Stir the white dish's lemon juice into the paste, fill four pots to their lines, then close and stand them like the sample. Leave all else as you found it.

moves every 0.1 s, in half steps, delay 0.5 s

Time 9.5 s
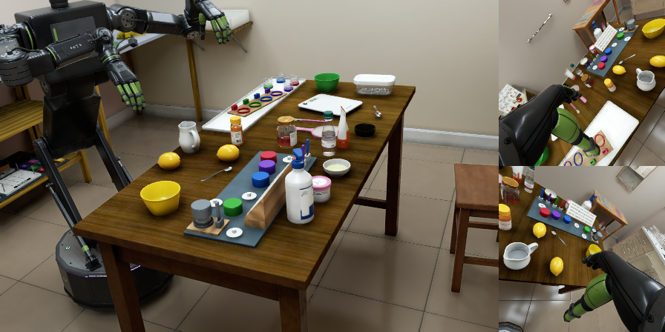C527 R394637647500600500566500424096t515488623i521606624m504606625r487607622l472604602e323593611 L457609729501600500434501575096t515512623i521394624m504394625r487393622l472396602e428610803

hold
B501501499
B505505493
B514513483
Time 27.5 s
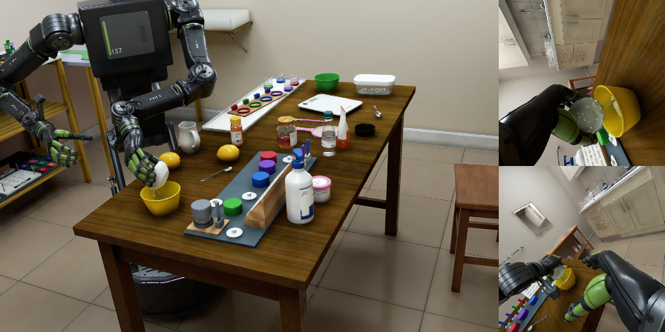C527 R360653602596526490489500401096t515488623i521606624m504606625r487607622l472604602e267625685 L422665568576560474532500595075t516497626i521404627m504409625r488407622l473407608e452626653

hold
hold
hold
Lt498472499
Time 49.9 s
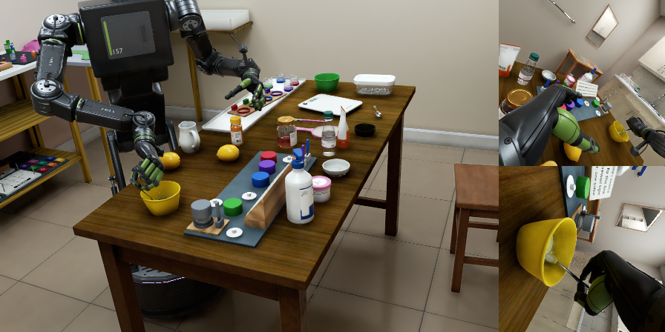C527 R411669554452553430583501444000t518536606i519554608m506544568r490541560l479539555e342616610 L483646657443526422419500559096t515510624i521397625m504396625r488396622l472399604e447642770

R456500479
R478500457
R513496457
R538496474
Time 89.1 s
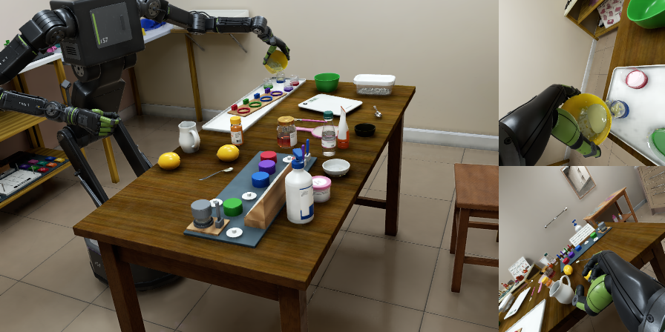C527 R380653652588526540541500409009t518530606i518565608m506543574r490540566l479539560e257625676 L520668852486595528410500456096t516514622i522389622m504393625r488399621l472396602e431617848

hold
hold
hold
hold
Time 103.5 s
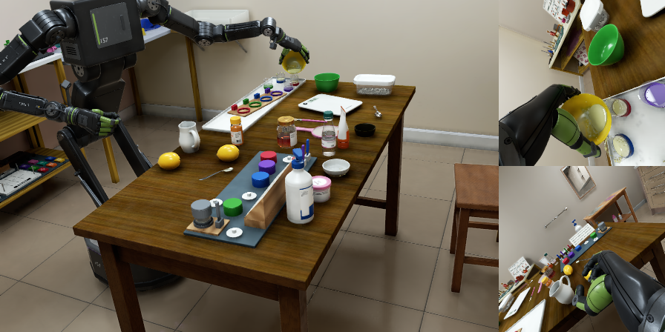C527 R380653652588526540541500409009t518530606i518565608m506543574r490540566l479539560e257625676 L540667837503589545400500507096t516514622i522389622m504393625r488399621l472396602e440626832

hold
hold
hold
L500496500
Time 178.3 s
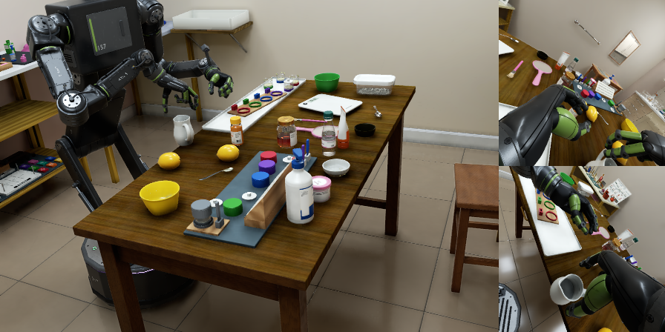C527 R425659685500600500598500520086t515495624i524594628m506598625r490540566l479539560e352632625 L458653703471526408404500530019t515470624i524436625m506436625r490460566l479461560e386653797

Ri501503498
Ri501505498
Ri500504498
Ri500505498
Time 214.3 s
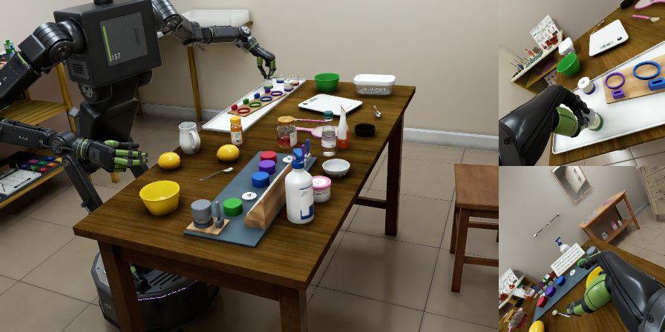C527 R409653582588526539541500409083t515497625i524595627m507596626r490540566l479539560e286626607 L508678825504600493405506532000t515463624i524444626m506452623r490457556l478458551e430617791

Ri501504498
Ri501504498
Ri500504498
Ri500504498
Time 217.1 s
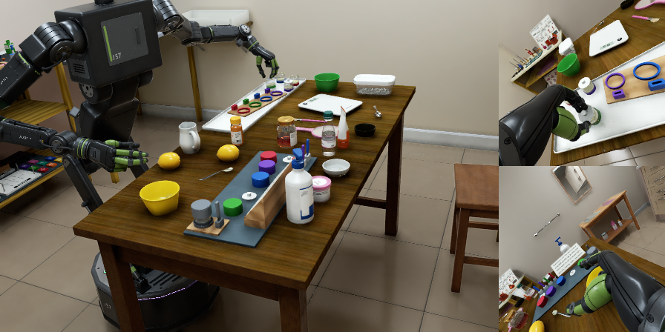C527 R409653582588526539541500409084t515497625i523595627m507596626r490540566l479539560e286626607 L508678825504600493405506532022t515470624i524434625m507432625r490461563l478460556e429616792

Ri500504498
Ri500504498 L500488496l501501501
Ri500504498 L500476493
Ri501504498 L498466480e473502503
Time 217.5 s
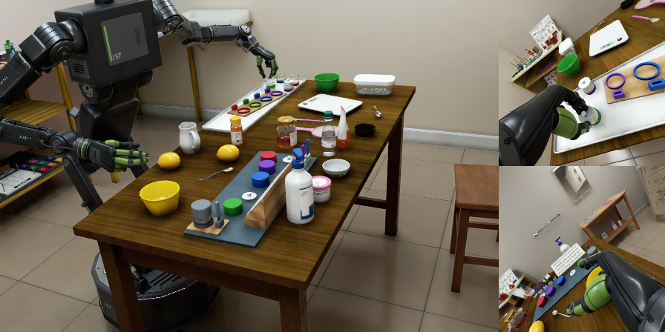C527 R409653582588526539541500409084t515497625i524595627m507596626r490540566l479539560e286626607 L508678825504600493405506532020t515470625i524436625m506436625r490460565l478460558e429616792

Ri501505498 L496460459e461518496
Ri501505498 L493462431500504500500e450530490
Ri500505498 L492464405500506500500e448542482
Ri500504498 L492470387500506500500e449542477
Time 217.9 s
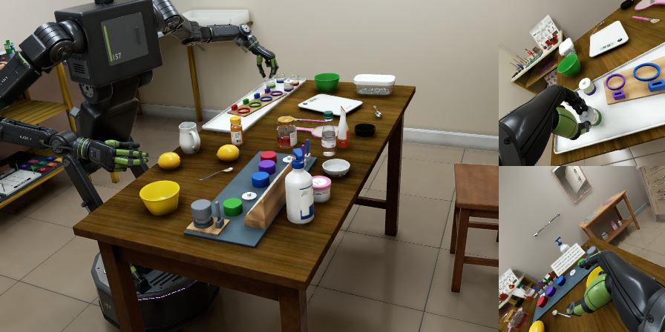C527 R409653583588526539541500409083t515497625i523595627m507596626r490540566l479539560e286626607 L508676825504600493405506532020t515470625i524436625m506436625r490460566l479461559e429616792

Ri500504498 L491472377500506500500
Ri500504498 L490474369498508499500
Ri501504498 L490474369498508499500
Ri501504498 L490474369497508501500
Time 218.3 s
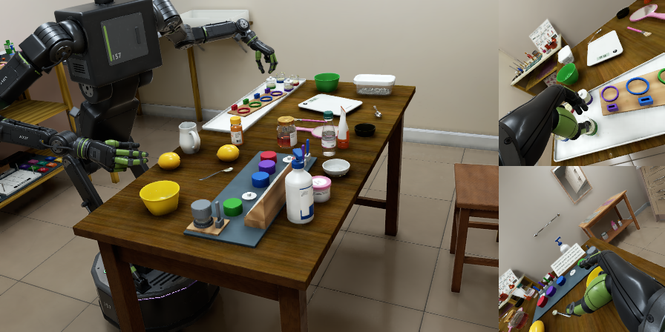C527 R409653583588526539541500409084t515497625i524595627m507596626r490540566l479539560e286626607 L507670817504600493406506533020t515470625i524436625m506436625r490460566l479461560e421619791

Ri501504498 L489476371499508502500
Ri500504498 L489480371500508500500
Ri500504498 L490486369498508499500
Ri500504498 L490492369497508501500
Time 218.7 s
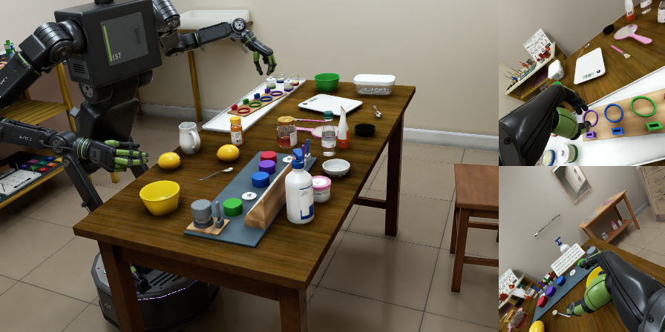C527 R409653582588526539541500409084t515497625i523595627m507596626r490540566l479539560e286626607 L505664792504600494407506537020t515470625i524436625m506436625r490460566l479461560e410626787

Ri500505498 L489496371499508502500
Ri500505498 L489498371500508500500
Ri501505498 L489500371500508500500
Ri501504498 L490500369500508500500
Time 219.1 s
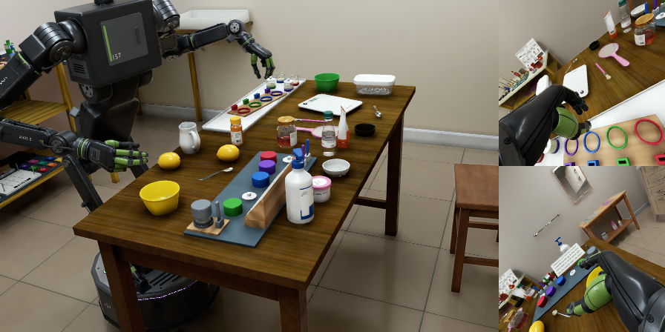C527 R409653582588526539541500409083t515497625i524595627m507596626r490540566l479539560e286626607 L502659764503600494410506542020t515470625i524436625m506436625r490460566l479461560e407628786

Ri501504498 L490498369500508500500
Ri500504498 L490500369499508502500
Ri500504498 L489500371499508502500
Ri500504498 L489500371498510499500
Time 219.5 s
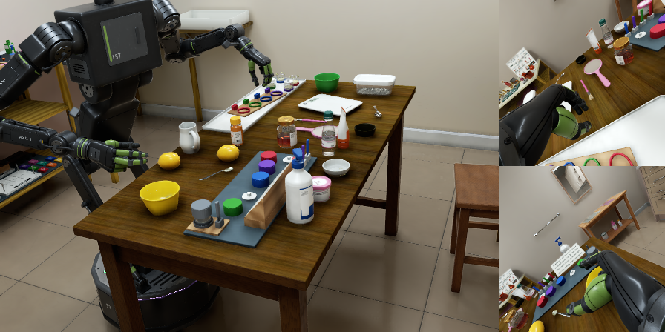C527 R409653582588526539541500409084t515497625i523595627m507596626r490540566l479539560e286626607 L500658733503600493412506548020t515470625i524436625m506436625r490460566l479461560e413631784

Ri500504498 L487500370498510499500e582536423
Ri500504498 L487502370500510500500e576540405
Ri501504498 L488500368499510502500e567538393
Ri501504498 L488500368499512502500e554534383
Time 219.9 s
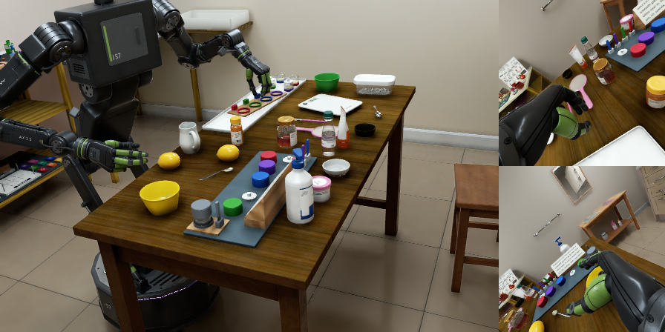C527 R409653582588526539541500409084t515497625i524595627m507596626r490540566l479539560e286626607 L498658709502600493415506552020t515470625i524436625m506436625r490460566l479461560e428637778

Ri501505498 L487500370498512499500
Ri500505498 L487500370498510499500
Ri500505498 L486500372500510500500
Ri500504498 L486502372500510500500
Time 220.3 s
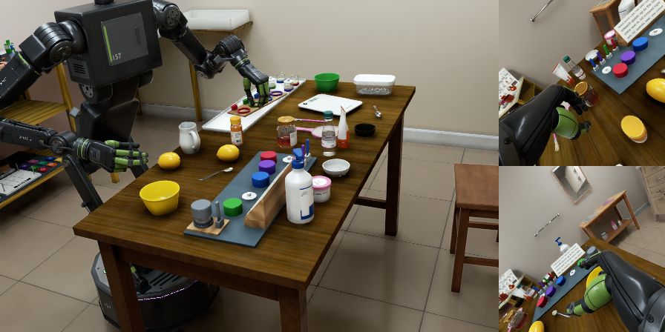C527 R409653582588526539541500409083t515497625i523595627m507596626r490540566l479539560e286626607 L495659681502600493419506558020t515470625i524436625m506436625r490460566l479461560e446644762

Ri500504498 L487508375498512499500
Ri500504498 L489514376498512499500
Ri501504498 L489520376497510501500e506484406
Ri501504498 L488522377497510501500e519470416
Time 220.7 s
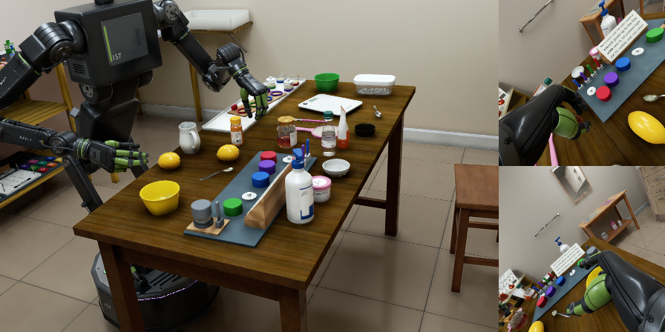C527 R409653582588526539541500409084t515497625i524595627m507596626r490540566l479539560e286626607 L493659650501600493424506564019t515470625i524436625m506436625r490460566l479461560e456650736

Ri501504498 L488524377498512499500e535452423
Ri500504498 L490526378498512499500e525450417
Ri500504498 L491526379497510501500e498456408
Ri500504498 L489528383497510501500
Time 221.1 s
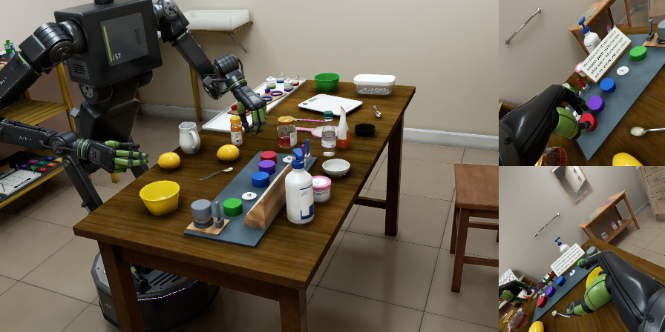C527 R409653582588526539541500409083t515497625i523595627m507596626r490540566l479539560e286626607 L490661622501600493429505571019t515470625i524436625m506436625r490460566l479461560e459650712

Ri500505498 L489530395497510501500e476452410
Ri500505498 L492536419497508501500e487450430
Ri501505498 L495538444497506501500e494456450
Ri501504498 L499536469e496472470
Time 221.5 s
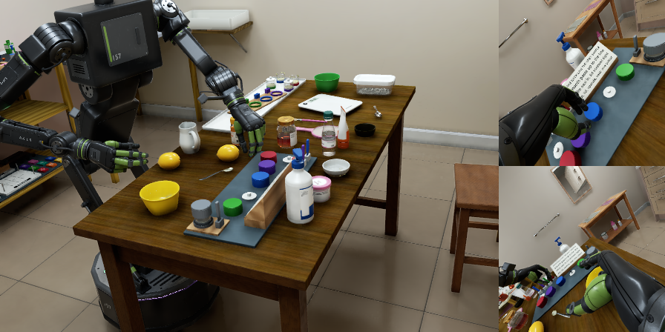C527 R409653582588526539541500409083t515497625i524595627m507596626r490540566l479539560e286626607 L487667595500600493436505576019t515470625i524436625m506436625r490460566l479461560e464641693

Ri501504498 L501528491e498488487
Ri500504498 L502518501e500494500
Ri500504498 L501508503e503494499
Ri500504498
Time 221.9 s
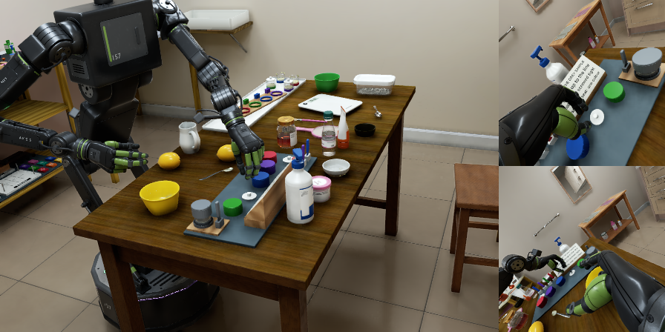C527 R409654582588526539541500409084t515497625i523595627m507596626r490540566l479539560e286626607 L485674573500600494441505581019t515470625i524436625m506436625r490460566l479461560e460630674

Ri500504498
Ri500504498
Ri501504498
Ri501505498
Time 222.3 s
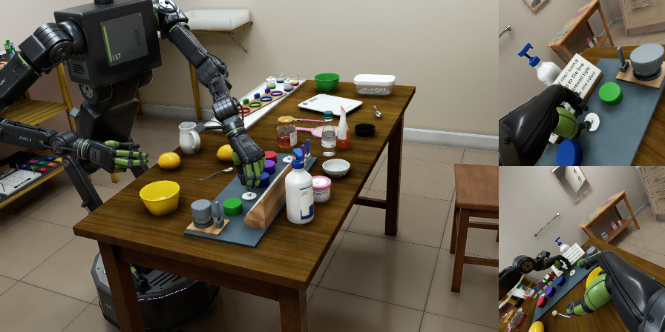C527 R409653582588526539541500409083t515497625i524595627m507596626r490540566l479539560e286626607 L485679570499600493442506581019t515470625i524436625m506436625r490460566l479461560e460626670

Ri501505498
Ri500505498 L500498504
Ri500504498 L499498506
Ri500504498 L499498506
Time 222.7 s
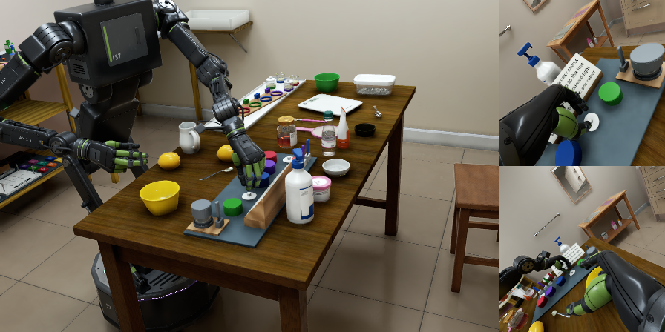C527 R409653582588526539541500409083t515497625i523595627m507596626r490540566l479539560e286626607 L485679570499600492442506581019t515470625i524436625m506436625r490460566l479461560e460625670

Ri500504498
Ri500504498 L500498504
Ri501504498
Ri501504498
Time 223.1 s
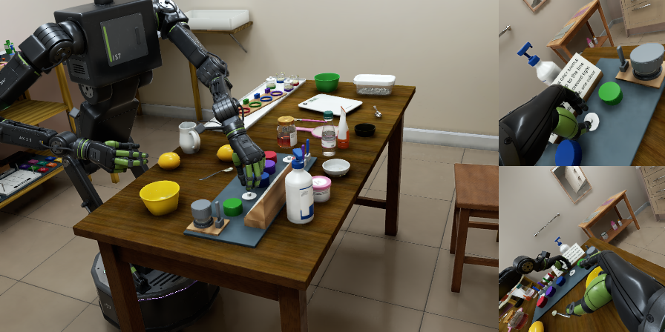C527 R409653582588526539541500409084t515497625i524595627m507596626r490540566l479539560e286626607 L485679570499600492442506581019t515470625i524436625m506436625r490460566l479461560e460625670

Ri501504498 Le489508498
Ri500504498 Le479516497
Ri500504498 L497498501e473516494
Ri500505498 L497496501498500499500e472516493
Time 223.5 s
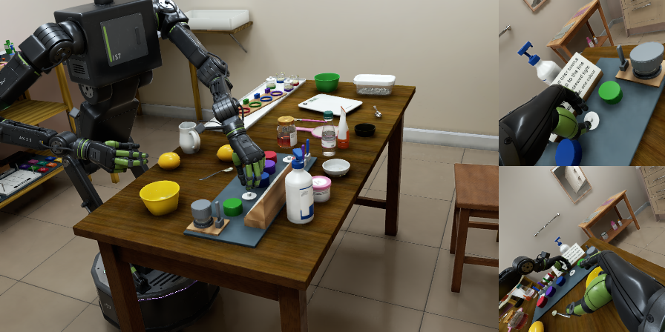C527 R409653582588526539541500409083t515497625i523595627m507596626r490540566l479539560e286626607 L485679571499600493442506581019t515470625i524436625m506436625r490460566l479461560e460626671

Ri500505498 L499498502e470516492
Ri500505498 Le470514492
Ri501504498
Ri501504498
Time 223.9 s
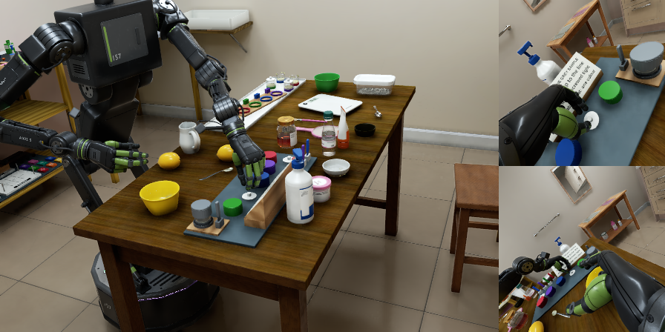C527 R409653582588526539541500409083t515497625i524595627m507596626r490540566l479539560e286626607 L485679571499600492442506581019t515470625i524436625m506436625r490460566l479461560e458628670

Ri501504498 Le493502496
Ri500504498
Ri500504498
Ri500504498
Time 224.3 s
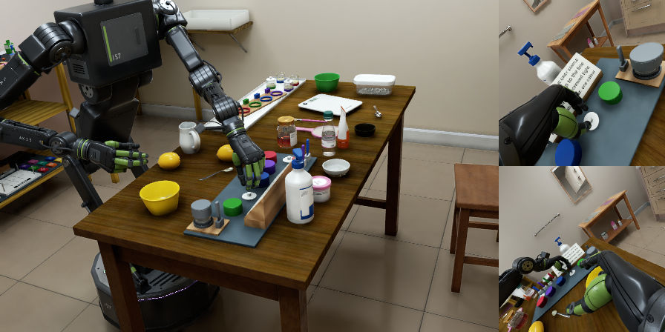C527 R409653582588526539541500409084t515497625i523595627m507596626r490540566l479539560e286626607 L485680571499600492442506581019t515470625i524436625m506436625r490460566l479461560e452631669

Ri500504498
Ri500504498
Ri501504498
Ri501505498
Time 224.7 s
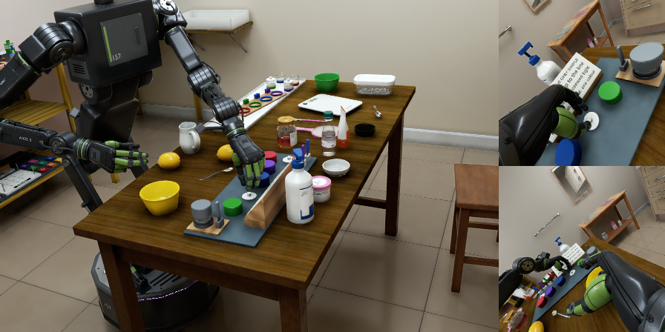C527 R409653582588526539541500409083t515497625i524595627m507596626r490540566l479539560e286626607 L485680571499600492442506581019t515470625i524436625m506436625r490460566l479461560e451632669

Ri501505498
Ri500505498
Ri500504498
Ri500504498 L501500503
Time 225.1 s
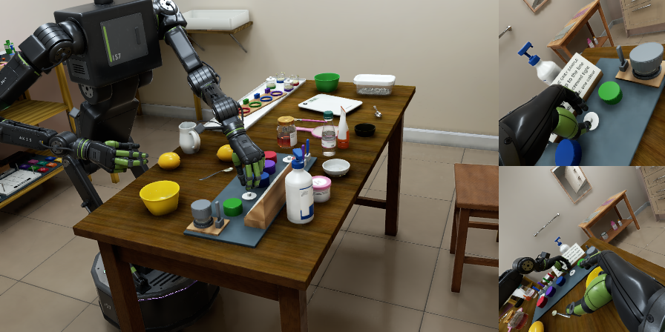C527 R409653582588526539541500409083t515497625i523595627m507596626r490540566l479539560e286626607 L485680571500600492442506581019t515470625i524436625m506436625r490460566l479461560e451632669

Ri500504498 L501504503
Ri501504498 L502508504
Ri501504498 L502508504e509496501
Ri501504498 L501510505e511494502
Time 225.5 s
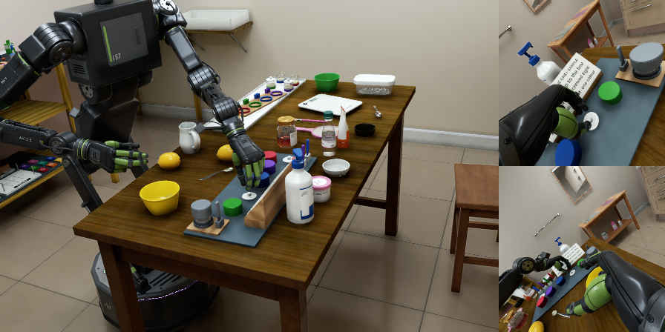C527 R409653582588526539541500409084t515497625i524595627m507596626r490540566l479539560e286626607 L485680571500600492442506581019t515470625i524436625m506436625r490460566l479461560e451632669

Ri500504498 L504508505e508494502
Ri500504498 L500508504e503498499
Ri500504498 L498510503e501500498
Ri500505498 L495510504
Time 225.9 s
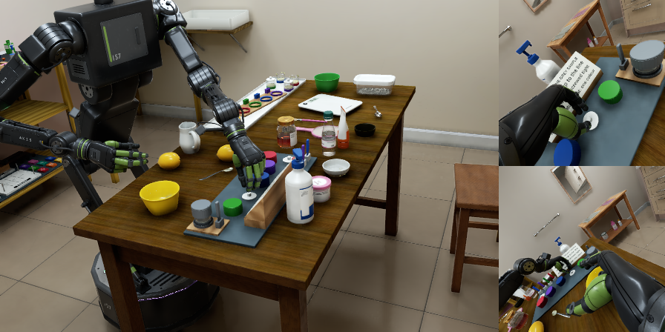C527 R409653582588526539541500409083t515497625i523595627m507596626r490540566l479539560e286626607 L486681571500600492442506581019t515470625i524436625m506436625r490460566l479461560e451632669

Ri500505498 L498508503
Ri500505498 L501508503
Ri501504498 L504506500
Ri501504498 L506506501e507488495
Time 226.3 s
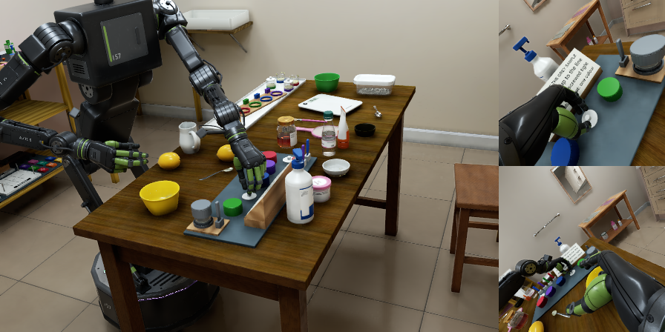C527 R409653582588526539541500409083t515497625i524595627m507596626r490540566l479539560e286626607 L486684571500600492442506581019t515470625i524436625m506436625r490460566l479461560e453631669

Ri501504498 L503506502e507490495
Ri500504498 L501498503t500500499e495502497
Ri500504498 L501498503t500499499
Ri500504498
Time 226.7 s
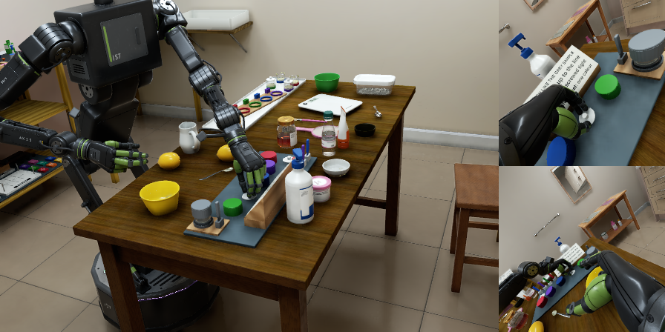C527 R409653582588526539541500409084t515497625i523595627m507596626r490540566l479539560e286626607 L486686572500600492442506581019t515470625i524436625m506436625r490460566l479461560e452631669

Ri500504498
Ri501504498
Ri501504498
Ri501505498 L501498503t500496500i500505500m500505500
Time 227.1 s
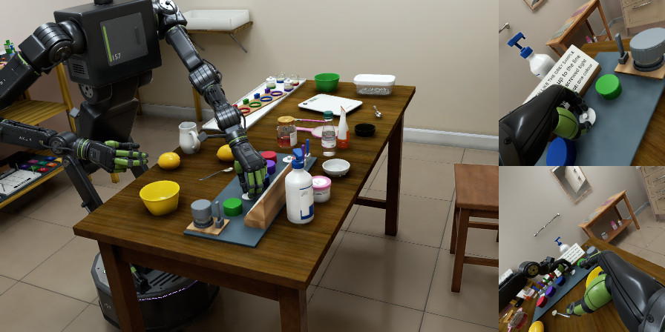C527 R409654582588526539541500409083t515497625i524595627m507596626r490540566l479539560e286626607 L486686571499600492442506581020t515471624i524436625m506436625r490460566l479461560e453630668

Ri500505498
Ri500505498 Lt500501500i500505500m500505500
Ri500504498 L501498503i500501500m500505500
Ri500504498 Lm500505500
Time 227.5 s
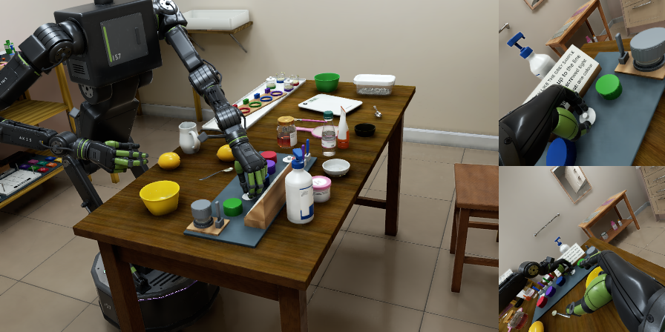C527 R409653582588526539541500409083t515497625i524595627m507596626r490540566l479539560e286626607 L486686571500600492442506581020t515471624i524436625m506436625r490460566l479461560e452631668

Ri500504498 Lm500505500
Ri501504498 Lm500505500
Ri501504498 Lt500498500i500502500m499500500
Ri501504498 Lt500493499i499505499m500501499r500500499l500500499
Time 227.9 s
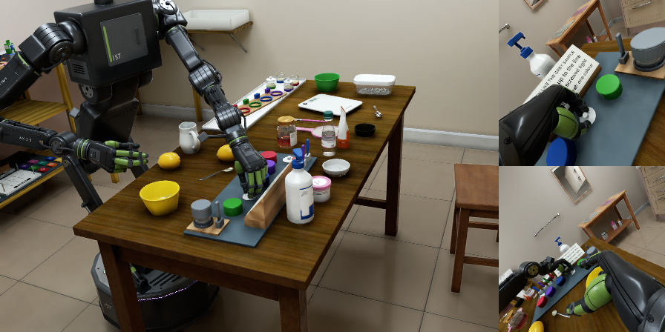C527 R409653582588526539541500409084t515497625i524595627m507596626r490540566l479539560e286626607 L487686571500600492442506581014t515469624i524440626m506441625r490460566l479461560e453630668

Ri500504498 Lt500492499m500501499r500500497l500500497
Ri500504498
Ri500504498 Lt501494498i500504498m500503499r500500497l501500497
Ri500505498 Lt501494498i499505498m500503499r500500497
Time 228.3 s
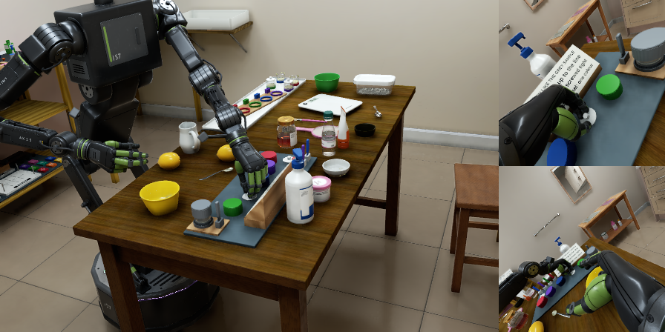C527 R409653582588526539541500409083t515497625i524595627m507596626r490540566l479539560e286626607 L487686571500600492442506581012t515471624i524440626m506448625r490460566l479461560e453630668

Ri500505498 Lt501493498i499506498m500503499l501499498
Ri501505498 Lt500492498r500500497l500499498
Ri501504498 L499494502t501491498i499507498m500502499l500500498
Ri501504498 L501482503t501491497i499508498m499503499r500499497l500500498
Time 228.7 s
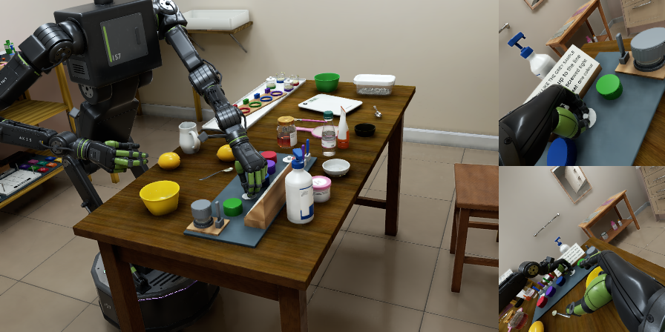C527 R409653582588526539541500409083t515497625i524595627m507596626r490540566l479539560e286626607 L487686571499600492442506581005t515465624i523443625m506448624r490460563l479461557e453630668

Ri500504498 L501464505500498500500t501491497l500499498e517496510
Ri500504498 L505442512500494500500t501491497i498509497e534492517
Ri500504498 L509422521500490500500t502491498m500501500r499499499l500499499e548486525
Ri500504498 L513410533500486500500e554482531
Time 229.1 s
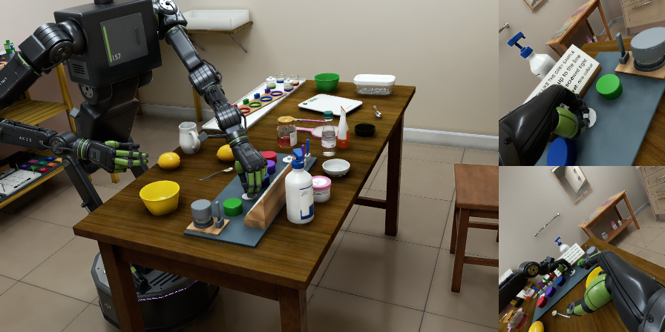C527 R409653582588526539541500409084t515497625i524595627m507596626r490540566l479539560e286626607 L487686571499600492442506581002t515464623i524444625m506450624r490460560l479460554e453630668

Ri500504498 L515410550500482500500e550490538
Ri501504498 L520424569499480502500t504490497i497510497m500502500r500499499l500499499
Ri501505498 L527444589501478503500
Ri501505498 L533466607502478501500i497511496r500499499
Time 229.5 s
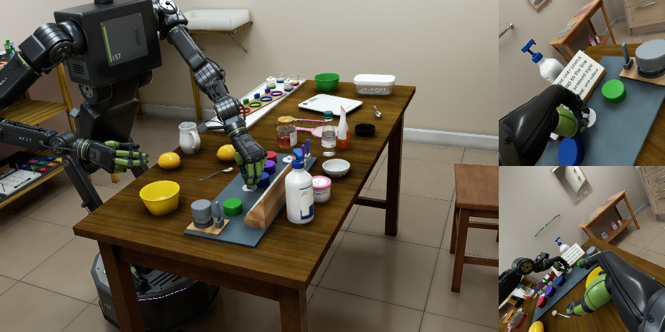C527 R409653582588526540541500409083t515497625i524595627m507596626r490540566l479539560e286626607 L487680572500600492440506580000t514463623i525444626m505452623r491459557l479460552e456630671

Ri500505498 L536482618500480500500e520532585
Ri500504498 L539490624500480500500
Ri500504498 L538492626502478501500
Ri500504498 L536494625502478501500
